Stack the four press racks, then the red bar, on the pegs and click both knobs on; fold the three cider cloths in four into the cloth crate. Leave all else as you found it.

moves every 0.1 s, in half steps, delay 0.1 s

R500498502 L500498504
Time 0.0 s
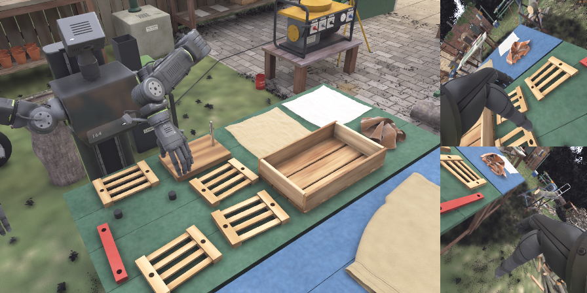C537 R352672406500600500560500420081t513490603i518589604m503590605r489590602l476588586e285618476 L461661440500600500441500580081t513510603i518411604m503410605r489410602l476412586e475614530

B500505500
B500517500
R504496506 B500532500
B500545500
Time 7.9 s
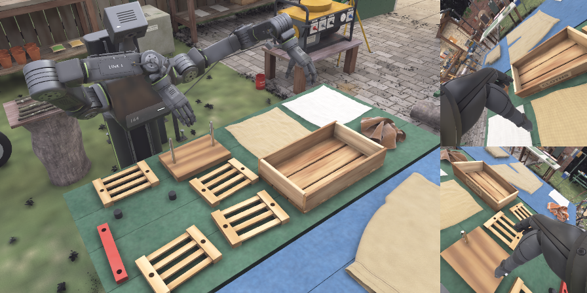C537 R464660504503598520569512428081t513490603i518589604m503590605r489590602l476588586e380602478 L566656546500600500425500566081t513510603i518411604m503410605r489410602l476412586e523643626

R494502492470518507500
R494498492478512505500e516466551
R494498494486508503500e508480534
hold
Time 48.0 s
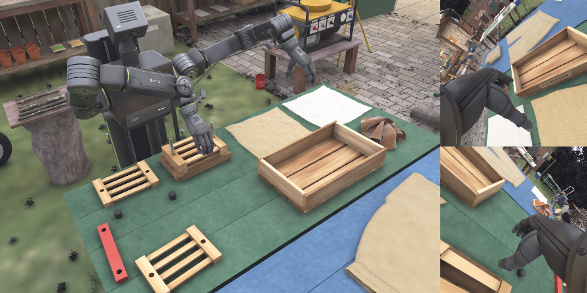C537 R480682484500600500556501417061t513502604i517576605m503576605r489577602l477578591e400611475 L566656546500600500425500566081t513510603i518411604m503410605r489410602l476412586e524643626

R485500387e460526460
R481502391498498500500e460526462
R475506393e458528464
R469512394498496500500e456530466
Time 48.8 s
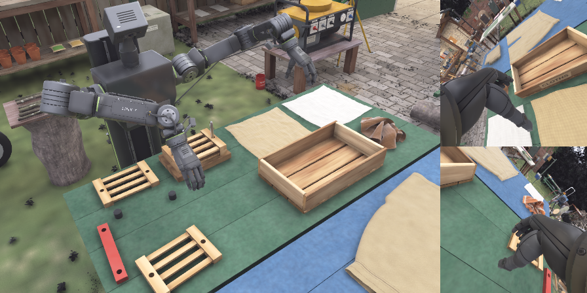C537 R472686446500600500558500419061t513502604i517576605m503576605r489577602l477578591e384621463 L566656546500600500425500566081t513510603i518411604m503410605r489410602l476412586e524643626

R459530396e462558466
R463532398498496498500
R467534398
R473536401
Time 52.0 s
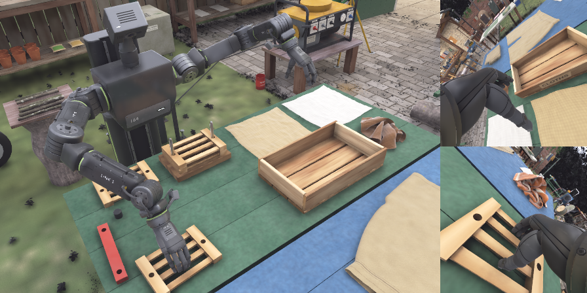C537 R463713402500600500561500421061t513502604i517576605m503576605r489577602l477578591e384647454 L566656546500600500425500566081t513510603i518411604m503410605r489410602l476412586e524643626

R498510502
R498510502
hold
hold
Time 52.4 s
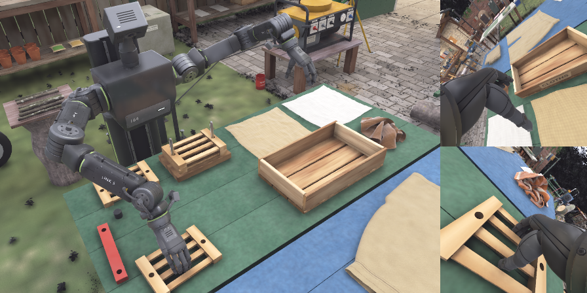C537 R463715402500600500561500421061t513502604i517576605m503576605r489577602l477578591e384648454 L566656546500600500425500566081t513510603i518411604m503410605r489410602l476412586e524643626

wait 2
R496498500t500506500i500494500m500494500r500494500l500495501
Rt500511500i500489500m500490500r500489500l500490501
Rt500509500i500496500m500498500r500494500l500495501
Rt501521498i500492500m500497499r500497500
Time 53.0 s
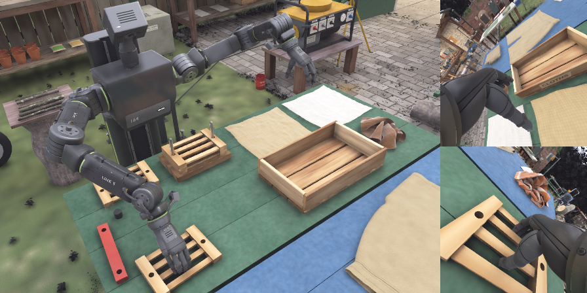C537 R463715402500600500561500421053t513506604i517571605m503571605r489571602l477570593e384648454 L566656546500600500425500566081t513510603i518411604m503410605r489410602l476412586e524643626

Rt502535493i500486499m501494499r500496500l500502499
Rt502537491i500483498m501491498
Rt502537489i500478496m501487498l500498500
Ri499477496l500496500
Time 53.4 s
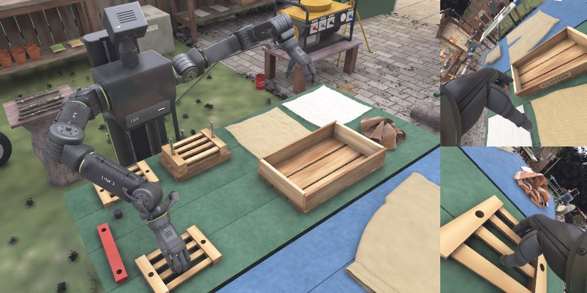C537 R463715402500600500561500421050t514509605i518571605m504572605r489572602l477569592e384648454 L566656546500600500425500566081t513510603i518411604m503410605r489410602l476412586e524643626

hold
Rm500487498
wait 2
R498494502
R498486502
R498474502
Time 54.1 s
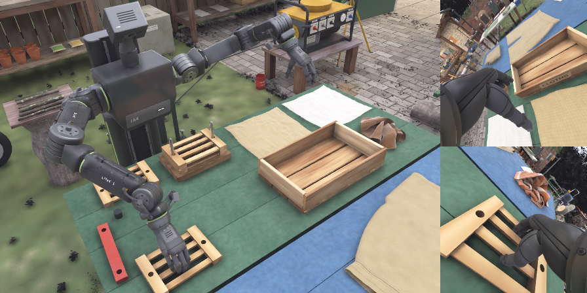C537 R463715402500600500561500421050t514509604i517571605m503571605r489571602l477567592e384648454 L566656546500600500425500566081t513510603i518411604m503410605r489410602l476412586e524643626

R498464502
R498452506
R497442514
R500430532e488456507
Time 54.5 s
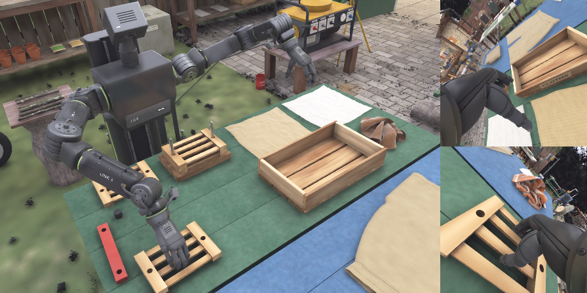C537 R463709402500600499561500421050t514509604i517571605m503571605r489571602l477567592e383645454 L566656546500600500425500566081t513510603i518411604m503410605r489410602l476412586e524643626

R502422552t500537490r501494499e481446511
R501418570e479442513
R500418580e477444515
R502426584e481448517
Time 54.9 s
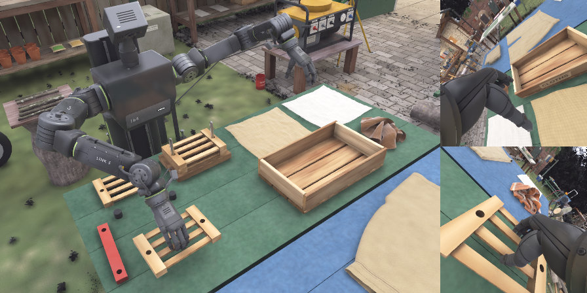C537 R464696411500600499561499421050t513509605i517571605m503571605r489571602l477567592e378635456 L566656546500600500425500566081t513510603i518411604m503410605r489410602l476412586e524643626

R504438586t501537490i501479497m500488498e487454515
R504450586502502500500e491460516
R504456586t500536490i500480497e495462516
R504460588502504500500
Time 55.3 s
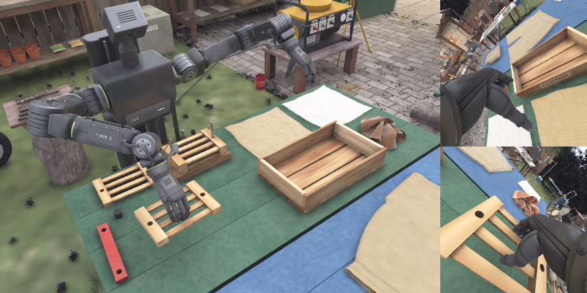C537 R465686426500600499561499421050t513509605i518571605m503571605r490571602l477567592e376627459 L566656546500600500425500566081t513510603i518411604m503410605r489410602l476412586e524643626

R506462592
R505466596500504500500
R507468598500504500500
R507470600t501535491m501489498e517462525
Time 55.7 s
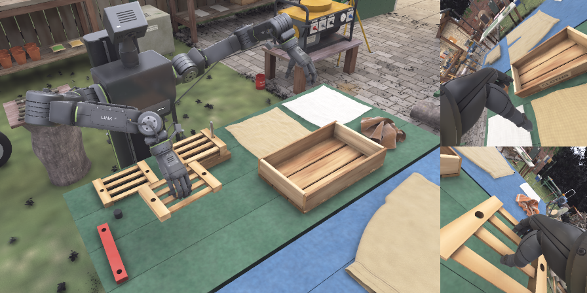C537 R466680442500600499559499419050t512509604i517571605m503571605r490571602l477567592e376621462 L566656546500600500425500566081t513510603i518411604m503410605r489410602l476412586e524643626

R507472602502504500500e521460527
R505474602
R505478602502504500500
R503482602
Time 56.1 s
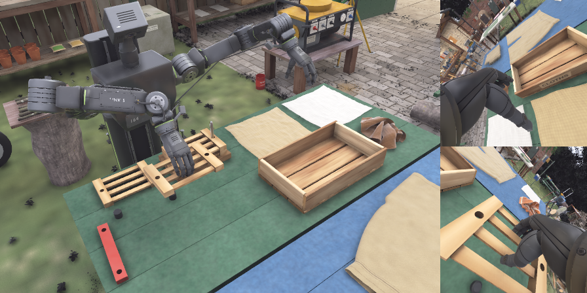C537 R467675459500600500557499418050t512508604i518571605m503571605r490571602l477567592e380614467 L566656546500600500425500566081t513510603i518411604m503410605r489410602l476412586e524643626

R505486602500504500500
R503490602e538460540
R501494602e539450554
R499496604t502536491e539450558
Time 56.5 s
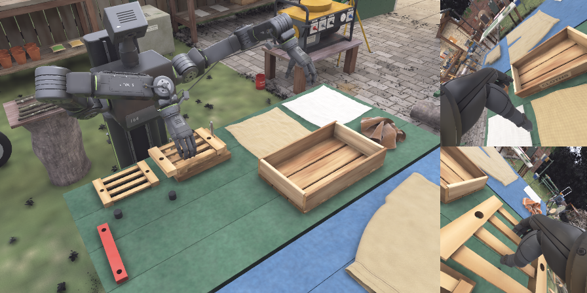C537 R468673477500600499556499417050t512508604i518571605m503571605r490571602l477567592e386608473 L566656546500600500425500566081t513510603i518411604m503410605r489410602l476412586e524643626

R499498608e541460556
R499500608e546470552
R497504608e548476550
R495506604e546480548
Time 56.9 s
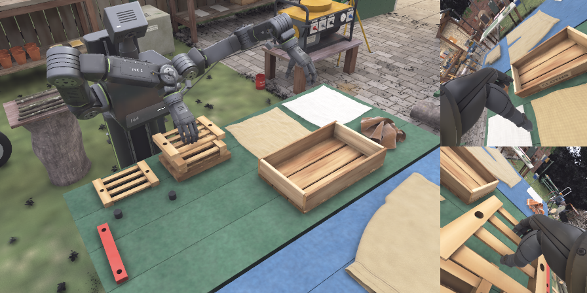C537 R469673495500600499555499417050t512508605i518571605m503571605r490571602l477567592e393601483 L566656546500600500425500566081t513510603i518411604m503410605r489410602l476412586e524643626

R493506596e542482548
R494508578
R493512560
R494520540502500500500
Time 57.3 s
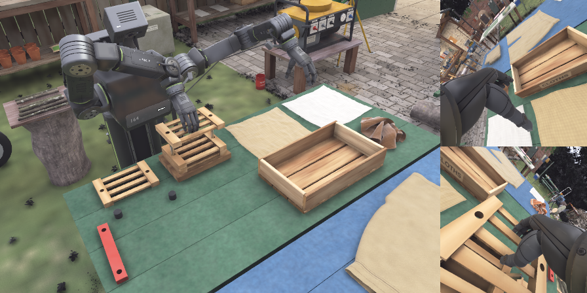C537 R468675511500600499556499417050t512508605i518571605m503571605r490571602l477567592e400598491 L566656546500600500425500566081t513510603i518411604m503410605r489410602l476412586e524643626

R493524526
R495520514
hold
hold
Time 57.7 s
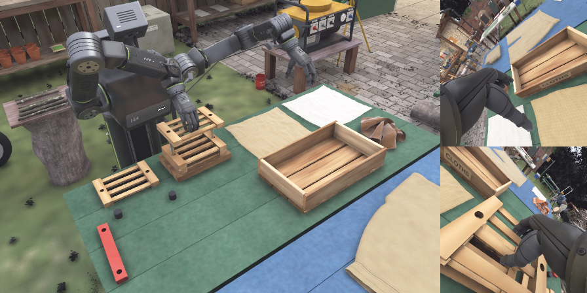C537 R468679516500600500555500417050t512508605i518571605m503571605r490571602l477567592e403599492 L566656546500600500425500566081t513510603i518411604m503410605r489410602l476412586e524643626

hold
R496498500
Rt503536490
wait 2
R498500500t503538490i500479497m500488498
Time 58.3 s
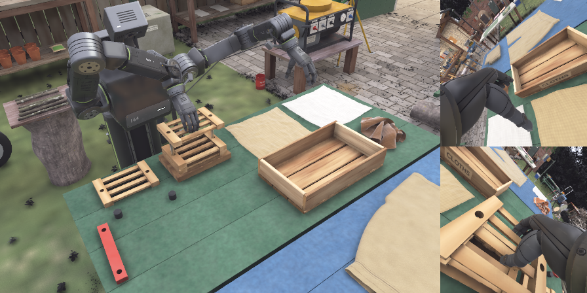C537 R468679516500600500555500417050t513508605i518571605m503571605r490571602l477567592e403599492 L566656546500600500425500566081t513510603i518411604m503410605r489410602l476412586e524643626

R498502500500498502500
R498506500
R498506502
R498506502t501538489
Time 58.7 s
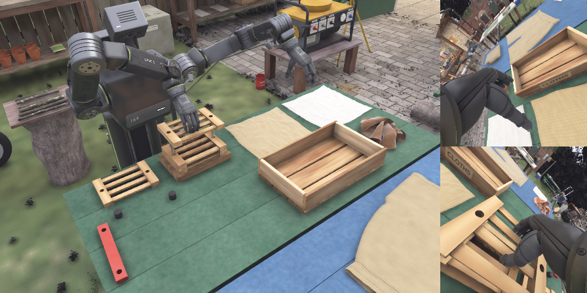C537 R468680516499600500556501417050t514509605i518571605m503571605r490571602l477567592e403599492 L566656546500600500425500566081t513510603i518411604m503410605r489410602l476412586e524643626

R496506500
R496508500
R496508500
R498508500
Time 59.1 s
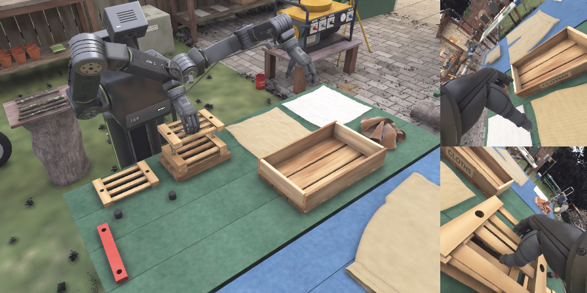C537 R468681516499600500556501417050t514509605i518571605m503571605r490571602l477567592e404600492 L566656546500600500425500566081t513510603i518411604m503410605r489410602l476412586e524643626

R498508500
R498508500
R496510502
R496510502
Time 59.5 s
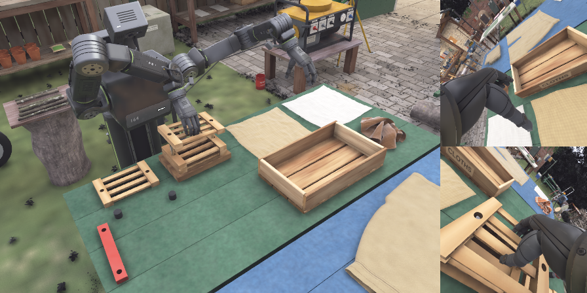C537 R468683515499600500556501417050t513509605i518571605m503571605r490571602l477567592e405600492 L566656546500600500425500566081t513510603i518411604m503410605r489410602l476412586e524643626

R496512502
R498512500
R498512500
R498512500
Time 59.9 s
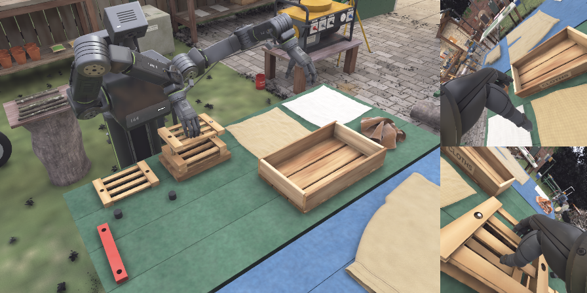C537 R468685516499600500556501417050t513509605i518571605m503571605r490571602l477567592e407601492 L566656546500600500425500566081t513510603i518411604m503410605r489410602l476412586e524643626

R496512502
R496512502
R496512502e510500508
R498512500e510500508
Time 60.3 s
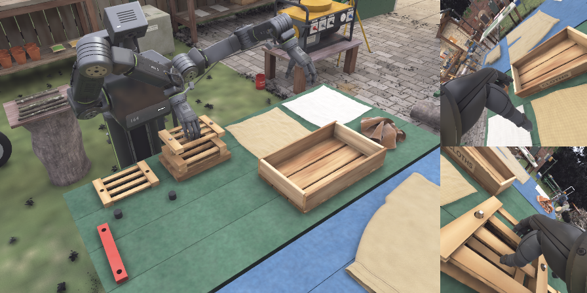C537 R468688516499600500556501417050t513509605i518571605m503571605r490571602l477567592e408602492 L566656546500600500425500566081t513510603i518411604m503410605r489410602l476412586e524643626

R498512500e510502506
R496512500e510506502
R496512500e510506502
R496510500e510510498
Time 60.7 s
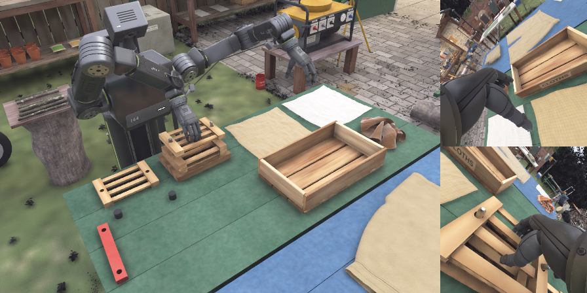C537 R468690516499600500556501417050t513509605i518571605m503571605r490571602l477567592e410602493 L566656546500600500425500566081t513510603i518411604m503410605r489410602l476412586e524643626

R498510502e510514490
R498510502e513520485
R498512502e515522483
R496512500e513520485
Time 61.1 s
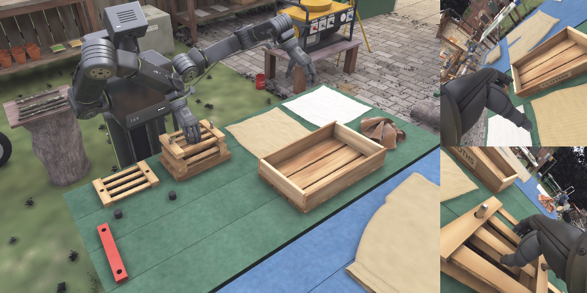C537 R468693516499600500556501417050t513509605i518571605m503571605r490571602l477567592e411605491 L566656546500600500425500566081t513510603i518411604m503410605r489410602l476412586e524643626

R496512500e512516493
R496512500e510514494
R498512500e512518491
R498512500e513522487
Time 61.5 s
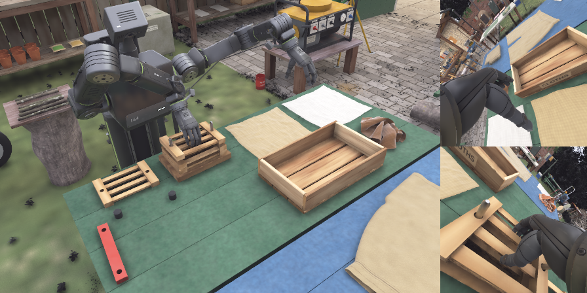C537 R468695516499600500556501417050t513509605i518571605m503571605r490571602l477567592e413607489 L566656546500600500425500566081t513510603i518411604m503410605r489410602l476412586e524643626

R498512500e513526483
R496512502e513524487
R496512502
R496512502
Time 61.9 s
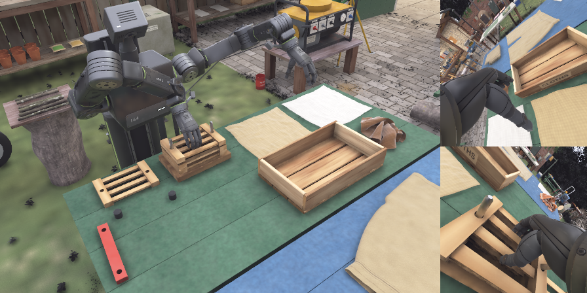C537 R468697516499600500556501417050t513509605i518571605m503571605r490571602l477567592e415611486 L566656546500600500425500566081t513510603i518411604m503410605r489410602l476412586e524643626

R498512500e510518492
R498510500e510520490
Re508516492
R498498500e500496504
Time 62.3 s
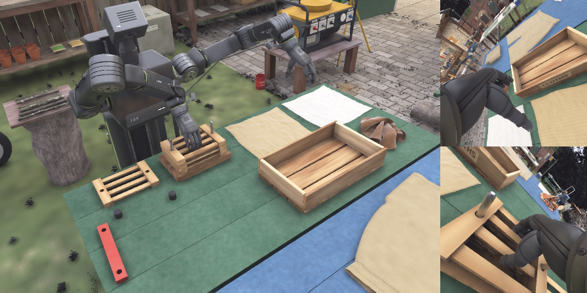C537 R468699516499600500556500417050t513509605i518571605m503571605r490571602l477567592e416613485 L566656546500600500425500566081t513510603i518411604m503410605r489410602l476412586e524643626

R498498500500500500500
hold
hold
hold
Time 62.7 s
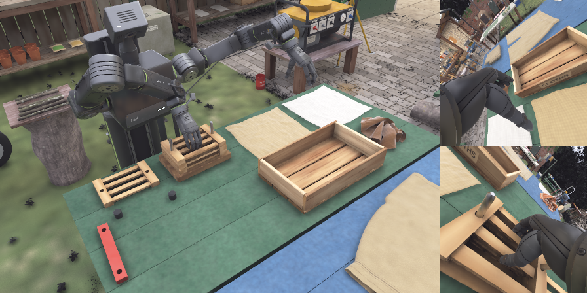C537 R468698516499600500556500417050t513509605i518571605m503571605r490571602l477567592e415612486 L566656546500600500425500566081t513510603i518411604m503410605r489410602l476412586e524643626

hold
R496500500500502498500t500522497i499488499m500493499r500497500
Rt500502500i500499500m500499500r500499500
Rt500499500i500501500m500501500r500501500l500501500
Rt500499500i500502500m500502500r500502500l500502500
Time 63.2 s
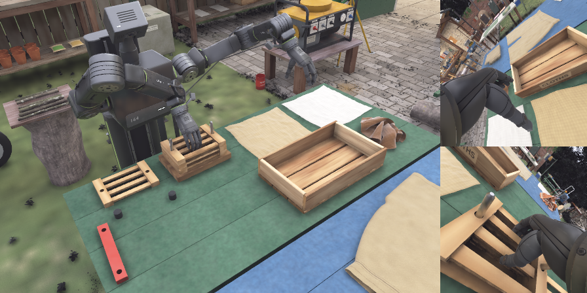C537 R468698515500600500556500417053t513507605i518572605m503572605r490572602l477567592e415612486 L566656546500600500425500566081t513510603i518411604m503410605r489410602l476412586e524643626

R496500502t500499500i500502500m500502500r500502500l500503500
R496500502t500498500i500502500m500503500r500503500l500504500
Rt500493499i500506500m500506500r500506500l500506500
Rt500495500m500505500r500505500l500505500
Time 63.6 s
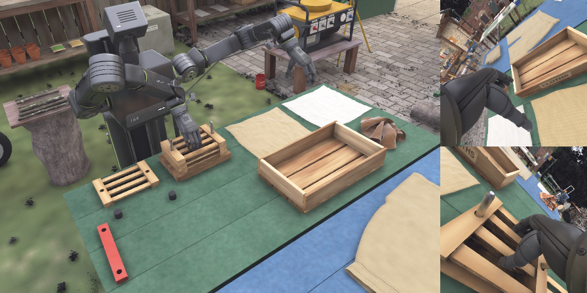C537 R467699516500600500556500417059t513504605i518576605m503576605r490576602l477572592e416612486 L566656546500600500425500566081t513510603i518411604m503410605r489410602l476412586e524643626

Rt500498500i500503500r500502500
Ri500499500r500498500l500503499
R498496500t500505500m500499500
R498492500t500520500i499490501m500495500
R498480500t502534495i499483500m501490499e490486506
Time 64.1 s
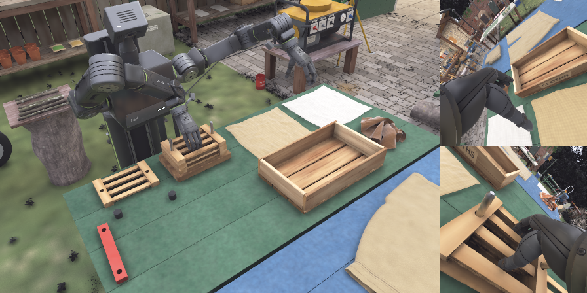C537 R467698516500600500556500417061t513504605i518577605m503578605r490577602l477577591e415612486 L566656546500600500425500566081t513510603i518411604m503410605r489410602l476412586e524643626

R496468500t500496500i500499500m500499500e479468517
R498454500t500491499i500501499e471454529
R498444500t500490499e462446534
R498436498t500493499i500502499m500501500e457450528
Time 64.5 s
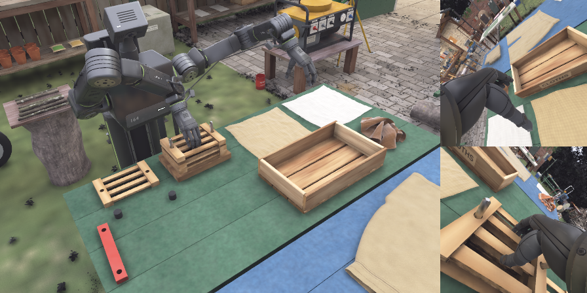C537 R467693516500600500556500417058t513505605i518575605m503575605r490576602l477577591e411605490 L566656546500600500425500566081t513510603i518411604m503410605r489410602l476412586e524643626

R498426496t500498500i500501500
R498422492r500501500
R498424490e454476502
R498432490t500501500e457470516
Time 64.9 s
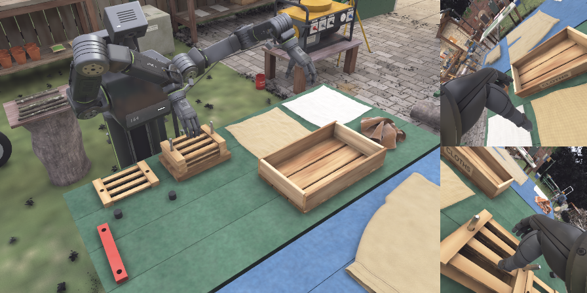C537 R468680515500600500556500417062t513501604i518576605m503576605r490577602l477577591e402599491 L566656546500600500425500566081t513510603i518411604m503410605r489410602l476412586e524643626

R498444494e465472522
R498460496
hold
hold
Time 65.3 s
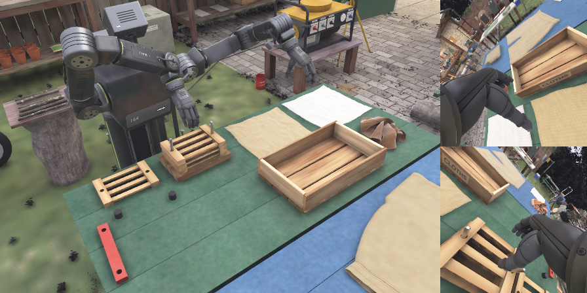C537 R468671513500600500556500417062t513502604i518576605m503576605r490577602l477577591e397595494 L566656547500600500425500566081t513510603i518411604m503410605r489410602l476412586e524643626

R498498500
hold
hold
B497498500
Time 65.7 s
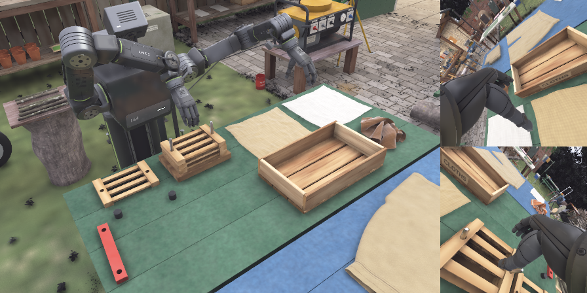C537 R468671513500600500556500417062t513502604i518576605m503576605r490577602l477577591e397595494 L566656546500600500425500566081t513510603i518411604m503410605r489410602l476412586e524643626

B487492500
B474484500
B462477500
B455472500
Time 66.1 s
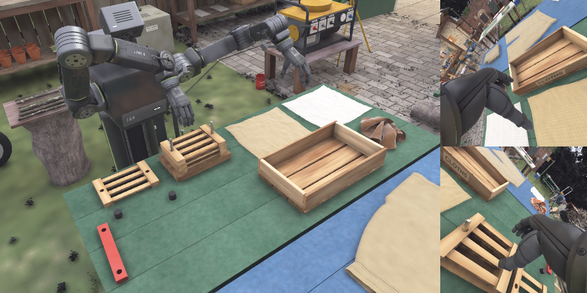C537 R458671517500600500556500417062t513502604i518576605m503576605r490577602l477577591e386595498 L556657550500600500425500566081t513510603i518411604m503410605r489410602l476412586e513643631

B453470499
B456472499
B462476500
B473483500
